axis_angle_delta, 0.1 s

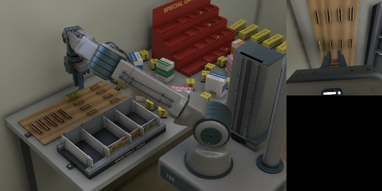R 112 -631 100, -1 1 -100, 1 100 1, 20. Base. Camera 965 611 1115, -57 -58 -58, -72 70 0

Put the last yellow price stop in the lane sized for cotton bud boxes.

position: 0.0 -4.3 -2.0; rotation: -0.96 -0.29 -0.02 0.5
base: 0.0 0.0 0.0
